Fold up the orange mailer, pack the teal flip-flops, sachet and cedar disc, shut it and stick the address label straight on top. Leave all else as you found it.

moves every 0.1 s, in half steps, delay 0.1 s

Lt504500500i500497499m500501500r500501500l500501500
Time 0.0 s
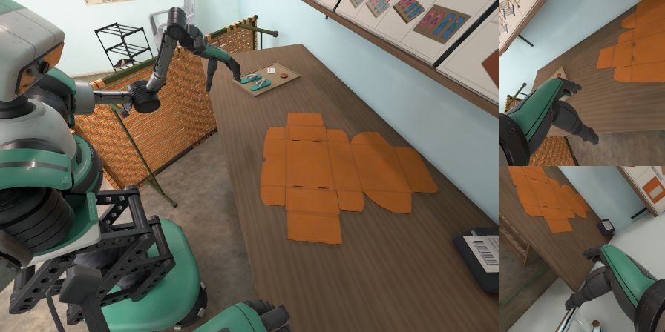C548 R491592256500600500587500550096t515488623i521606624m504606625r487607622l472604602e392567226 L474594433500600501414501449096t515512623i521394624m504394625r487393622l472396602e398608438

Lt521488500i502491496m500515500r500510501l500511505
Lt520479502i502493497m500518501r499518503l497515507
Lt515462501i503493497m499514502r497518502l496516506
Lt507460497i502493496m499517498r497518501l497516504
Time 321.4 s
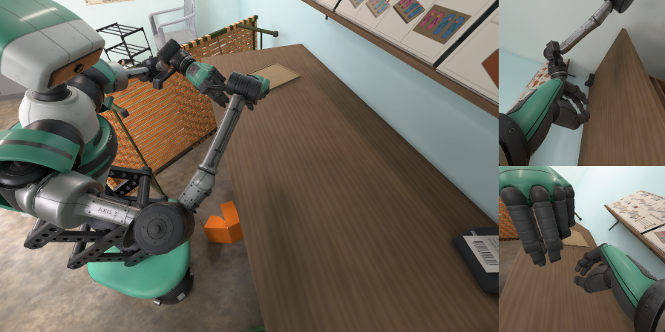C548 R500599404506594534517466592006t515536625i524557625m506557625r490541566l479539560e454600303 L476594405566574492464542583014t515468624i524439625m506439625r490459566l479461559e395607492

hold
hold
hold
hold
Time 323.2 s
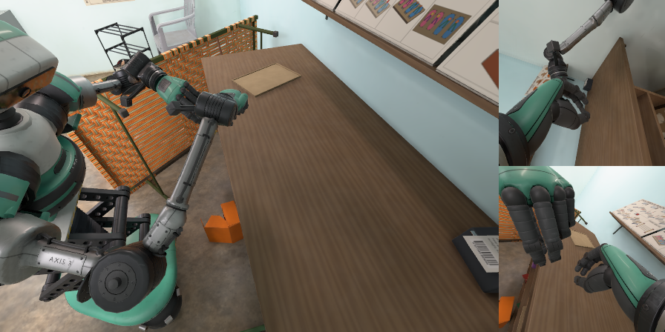C548 R484599385505594534512465593006t515536625i524557625m506557625r490541566l479539560e445600282 L460594384567574496459542581014t515468624i524439625m506439625r490459566l479461559e375607468

hold
L497496495
hold
hold
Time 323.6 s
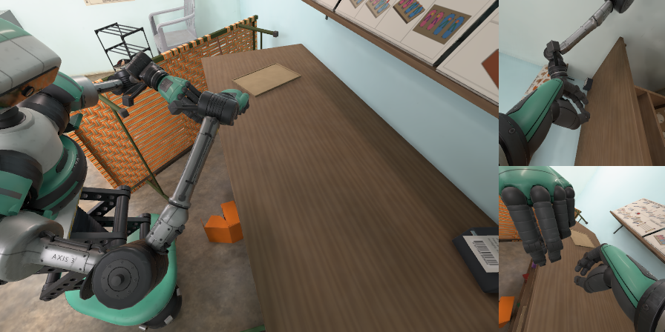C548 R484599386504594534512466593006t515536625i524557625m506557625r490541566l479539560e445600282 L460594385567574495459542581014t515468624i524439625m506439625r490459566l479461559e375607468

hold
Le504516493
L499498499e513542477
Le518562462
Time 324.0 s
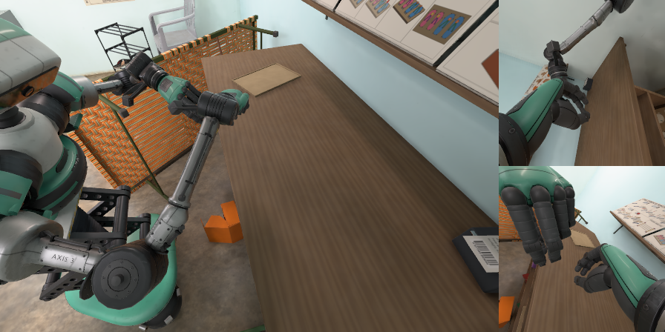C548 R484599386504594534512466593006t515536625i524557625m506557625r490541566l479539560e445600282 L460594385567574495459542581014t515468624i524439625m506439625r490459566l479461559e376608467

Le522570452
Le523570445
Le524566438
Le522562431
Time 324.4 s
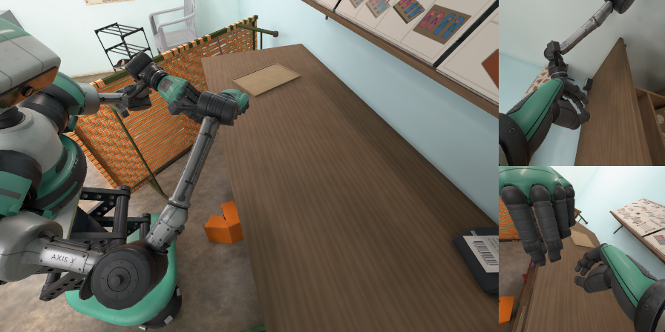C548 R484599386504594534512466593006t515536625i524557625m506557625r490541566l479539560e445600282 L460594385567574495459542581014t515468624i524439625m506439625r490459566l479461559e380622457

Le520558424
Le520554418
Le521546414
Le519540410
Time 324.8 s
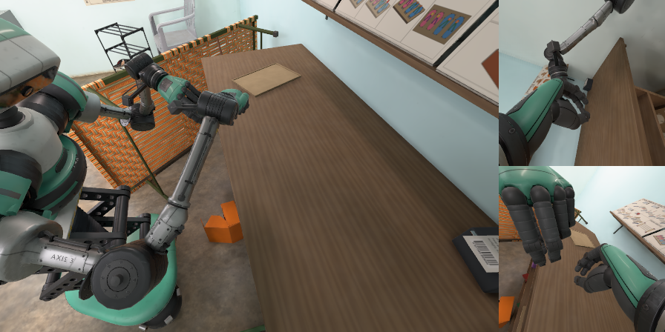C548 R484599386504594534512466593006t515536625i524557625m506557625r490541566l479539560e445599282 L460594385567574495459542581014t515468624i524439625m506439625r490459566l479461559e384635441

Le513524434
hold
hold
hold
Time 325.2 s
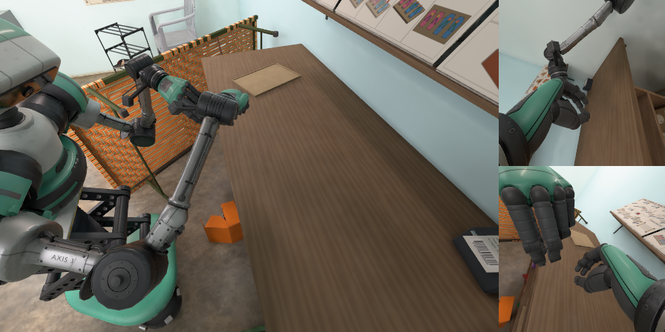C548 R484599386504594534512466593006t515536625i524557625m506557625r490541566l479539560e445600282 L460594385567574495459542581014t515468624i524439625m506439625r490459566l479461559e387641428

Le502504489
Le505508467
Le506512454
Le505508461
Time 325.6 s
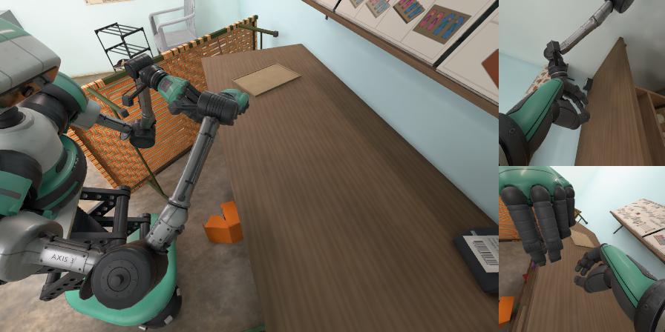C548 R484599386504594534512466593006t515536625i524557625m506557625r490541566l479539560e445600282 L460594385567574495459542581014t515468624i524439625m506439625r490459566l479461559e387642425

hold
hold
L477522528503488521500e494490546
L456546555505476542500e483480587
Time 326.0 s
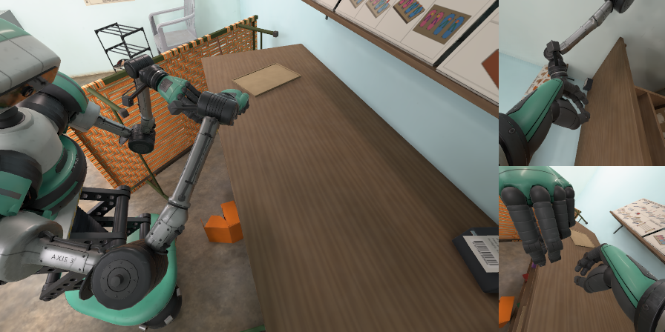C548 R484599386504594534512466593006t515536625i524557625m506557625r490541566l479539560e445600282 L460594385567574495459542581014t515468624i524439625m506439625r490459566l479461559e388643420

L448558566504472549500e477476592
L451562564504472549500e469472591
L458570556504472547500e457470593
L465576551505476542500e442468588
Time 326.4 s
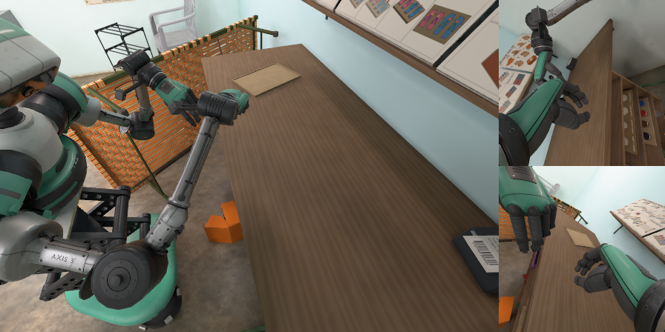C548 R484599386504594534512466593006t515536625i524557625m506557625r490541566l479539560e445600282 L449607398538592508433521571014t515468624i524439625m506439625r490459566l479461559e383638439

L469588547503480535500e433484566
L474586538501484525500e437504535
L485556519501492514500e462510512
hold
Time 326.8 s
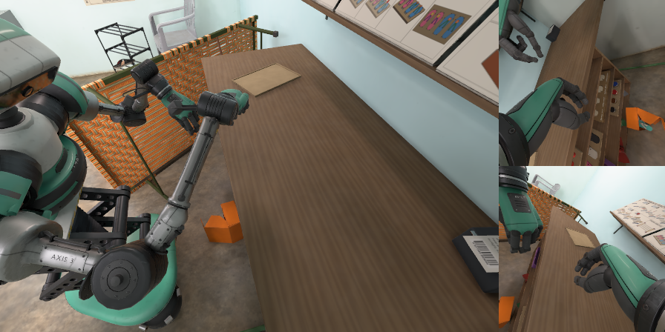C548 R484599386504594534512466593006t515536625i524557625m506557625r490541566l479539560e445600282 L441625409512598515420500560014t515468624i524439625m506439625r490459566l479461559e369635453

R500500500 L499502501
hold
L499500501500500500500
hold
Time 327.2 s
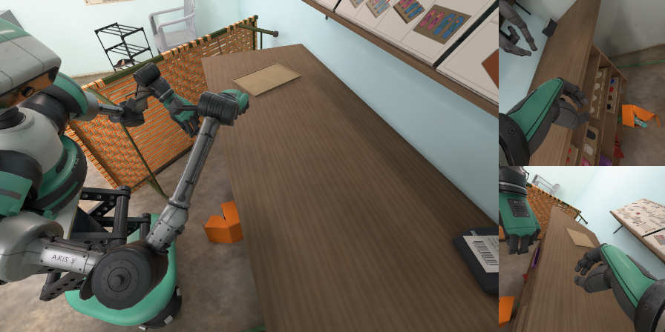C548 R484599386504594534512466593006t515536625i524557625m506557625r490541566l479539560e445600282 L441627409510598515419499559014t515468624i524439625m506439625r490459566l479461559e368636453

hold
B500500499
B499503491
B498508479
L499500499 B497512465
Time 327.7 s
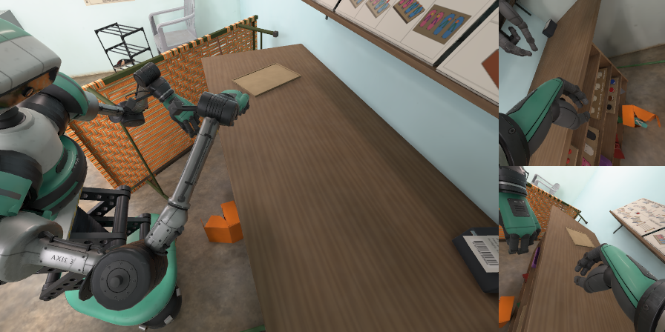C548 R485600385504594534513466593006t515536625i524557625m506557625r490541566l479539560e444600282 L442627409510598515420499560014t515468624i524439625m506439625r490459566l479461559e369636453

B496516453
B495521442
B494524434
B494525428
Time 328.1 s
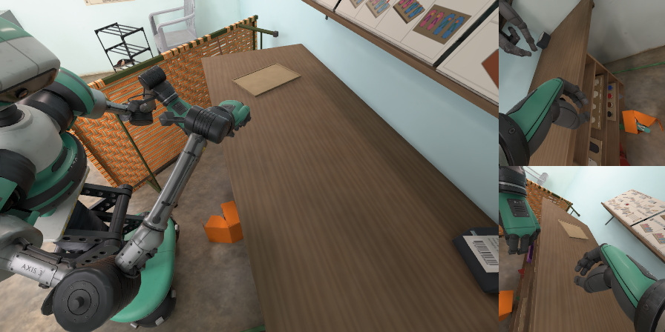C548 R485600371509594533525466590006t515536625i524557625m506557625r490541566l479539560e431600274 L446627400512598514429499570014t515468624i524439625m506439625r490459566l479461559e380636454

B494526426
B494526427
B494524431
B495522437
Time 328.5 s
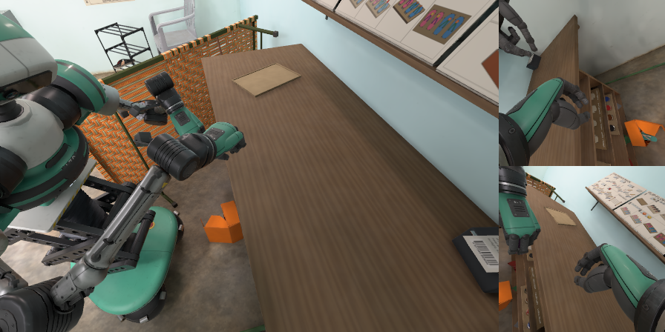C548 R482600348516594530544466583006t515536625i524557625m506557625r490541566l479539560e408600266 L450627385515598511446499584014t515468624i524439625m506439625r490459566l479461559e398636452

B495519446
R500500500 B496514458
B497510472
B499505486
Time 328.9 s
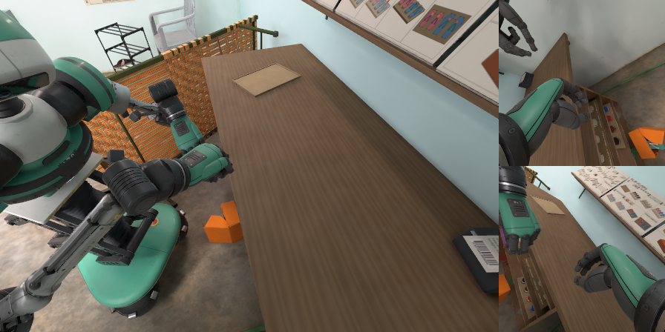C548 R477599332521594527557466574006t515536625i524557625m506557625r490541566l479539560e390600262 L451627374516598508460499592014t515468624i524439625m506439625r490459566l479461559e410636448

hold
hold
hold
hold
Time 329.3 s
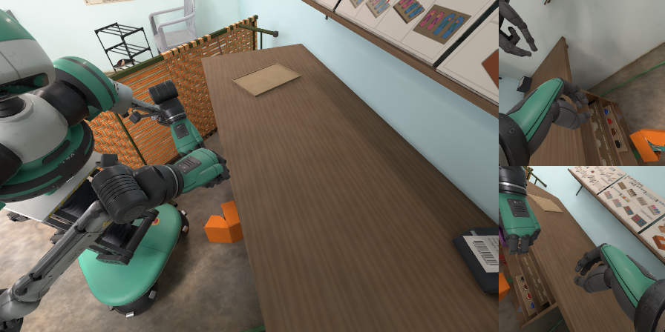C548 R476600330521594527559466573006t515536625i524557625m506557625r490541566l479539560e387600262 L451627372516598508463499593014t515468624i524439625m506439625r490459566l479461559e412636448

hold
hold
hold
R500496500 L500498500
R497488500e500498506 L499490501e500486506
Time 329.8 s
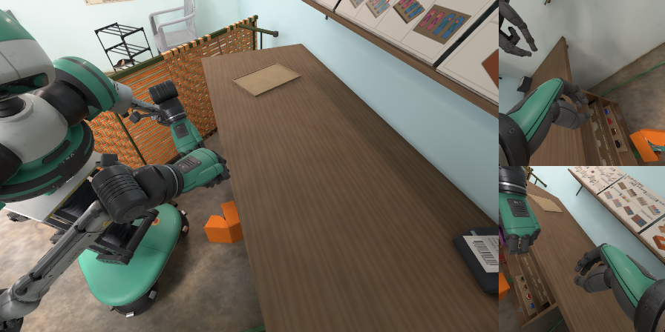C548 R476600330521594527559466573006t515536625i524557625m506557625r490541566l479539560e387600262 L451627372516598508463499593014t515468624i524439625m506439625r490459566l479461559e412636448

R497476500e499492513 L497476500e498468511
R496464502500500497500e495478517 L497464500500500497500e492452515
R496456502e493466520 L497458500e488444513
R497450500e494460522 L499452501e489438512
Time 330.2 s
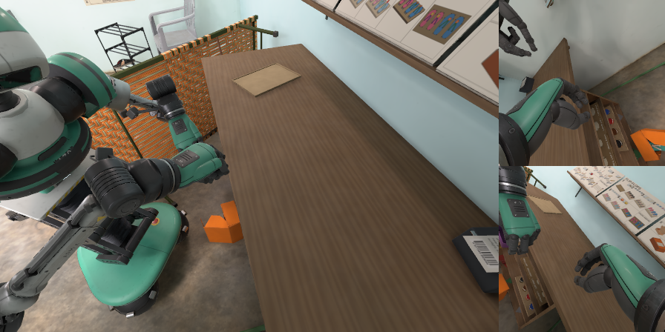C548 R476595330522594527559465573006t515536625i524557625m506557625r490541566l479539560e387597265 L451622372517598508463499593014t515468624i524439625m506439625r490459566l479461559e412630449

R500444500e496454523 L500446500e493436510
R500450500e495454520 L500452500e490440508
R500456500e492456517 L500456500e488444508
R500458500e491456516 L499458499e488446508
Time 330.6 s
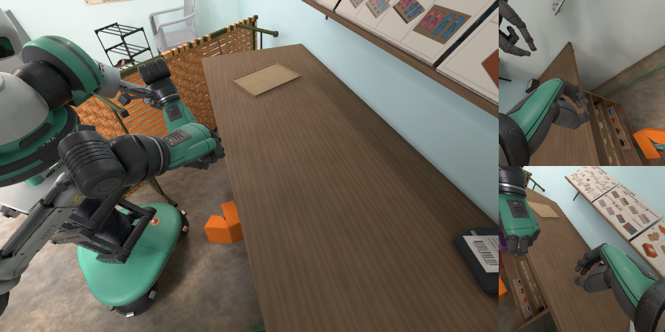C548 R475583330522594527559465573006t515536625i524557625m506557625r490541566l479539560e386588269 L451611372517598508463499593014t515468624i524439625m506439625r490459566l479461559e410616451

R500458500e492456515 L499458499e489448506
R500462500e492458515 L500460500e488450505
R501462499e492458515 L501460501e488450505
R500456500e492456515 L500458500e489450506
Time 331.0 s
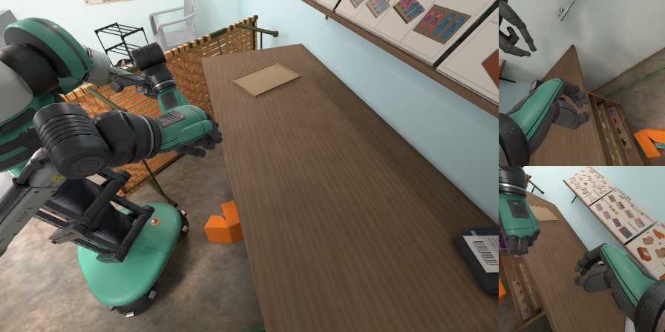C548 R475574330522594527559465573006t515536625i524557625m506557625r490541566l479539560e384578273 L451602372517598508463499593014t515468624i524439625m506439625r490459566l479461559e408604452

R500456500e494456516 L497458500e490450505
R500460500e494458513 L500462500e489452506
R500464500e494458513 L500462500e490452505
R501464501e495458514 L500462500e492452503
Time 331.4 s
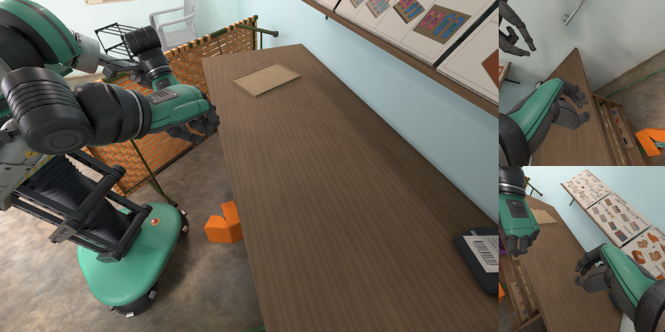C548 R475565330522594527559465573006t515536625i524557625m506557625r490541566l479539560e383568276 L451593372517598508463499593014t515468624i524439625m506439625r490459566l479461559e406593453

R501458499e495456514 L500458500e492452503
R501458499e495458514 L500458500e493452502
R500462500e495460514 L500460500e493452502
R500462500e497460516 L500462500e495452503
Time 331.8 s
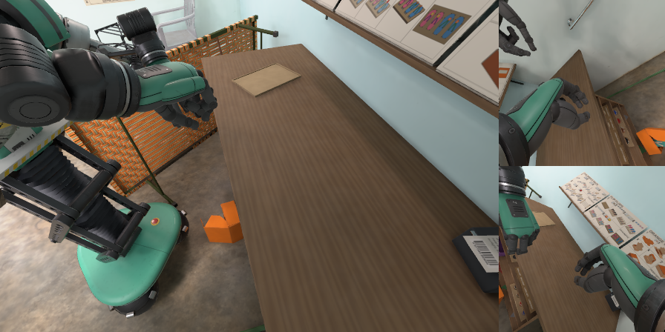C548 R475556330522594527559465573006t515536625i524557625m506557625r490541566l479539560e382559279 L451584372517598508463499593014t515468624i524439625m506439625r490459566l479461559e405583454

R501462499e498460514 L500462500e495452503
R501468501e498462514 L500466500e492456503
R500474500e495468514 L500474500499500501500e490458505
R500484500e496480513 L500484500e493470505
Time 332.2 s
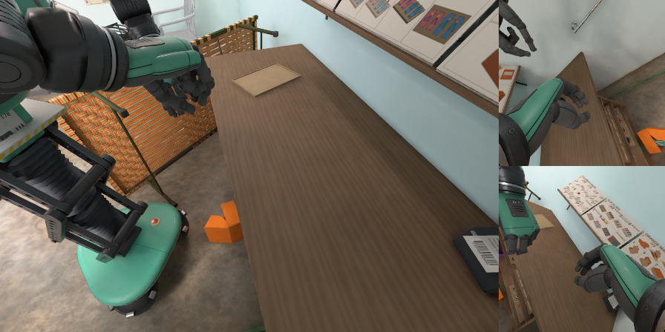C548 R476549330522594527559465573006t515536625i524557625m506557625r490541566l479539560e381551282 L451576372517598508463499593014t515468624i524439625m506439625r490459566l479461559e403572454

Re500496508 L500496500
R501502499500502503500
hold
R500496500500500500500
